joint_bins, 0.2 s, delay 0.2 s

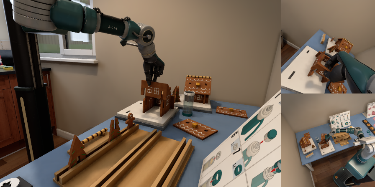R joints 61 41 -75 85 86 -51 -30, 577 -73 179, -1 0 -100, 42 91 0, 3, tips 15 38 124, 24 56 125, 6 55 126, -10 43 56, -22 42 51. Torso joints 844. Base. Camera 622 -772 308, -12 96 -25, 99 13 2

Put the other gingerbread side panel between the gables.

127 125 129 124 132 127 114 0 128 128 128 128 128 128 128 128 128 128 128 128 128 128 128 128 128 128 128
